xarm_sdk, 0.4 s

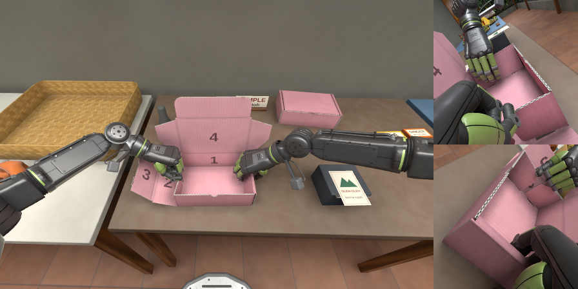R 449 -111 28, 17 -2 -98, 0 100 -2, 34, tips 15 25 124, 21 74 126, 4 73 126, -13 71 122, -28 69 109. L 433 127 49, -16 -29 -94, -3 96 -28, 0, tips 34 -65 102, 20 -42 64, 6 -40 64, -10 -38 59, -22 -37 54. Base. Head 0 49. Camera 100 1 594, 66 0 -75, 0 -100 0
right.set_servo_cartesian([449.3, -111.4, 27.9, -178.6, 9.9, -179.9])
right.set_gripper_position(298)
right.move_thumb(15.2, 24.8, 124.1)
right.move_index(21.1, 74.0, 125.6)
right.move_middle(3.8, 72.9, 125.6)
right.move_ring(-12.9, 70.5, 122.2)
right.move_little(-28.0, 68.8, 109.1)
left.set_servo_cartesian([433.5, 127.0, 48.9, -163.3, -9.4, 179.3])
left.set_gripper_position(0)
left.move_thumb(34.5, -65.2, 101.7)
left.move_index(20.3, -41.9, 63.6)
left.move_middle(5.6, -40.2, 63.9)
left.move_ring(-9.8, -38.0, 59.2)
left.move_little(-21.9, -37.4, 54.4)
base.move(0.0, 0.0, 0.0)
head.move(0.1, 48.7)

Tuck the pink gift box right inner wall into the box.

right.set_servo_cartesian([449.4, -114.4, 21.7, -173.9, 9.5, -179.9])
right.set_gripper_position(255)
right.move_thumb(15.3, 29.0, 124.2)
right.move_index(21.1, 74.2, 125.6)
right.move_middle(3.8, 72.3, 125.5)
right.move_ring(-12.7, 70.4, 121.1)
right.move_little(-27.1, 67.3, 109.1)
left.set_servo_cartesian([431.8, 127.5, 42.8, -163.9, -9.7, 179.3])
left.move_thumb(33.9, -61.3, 105.6)
left.move_index(20.4, -41.8, 63.7)
left.move_middle(5.7, -40.2, 63.8)
left.move_ring(-10.9, -37.0, 58.3)
left.move_little(-21.3, -37.3, 54.8)
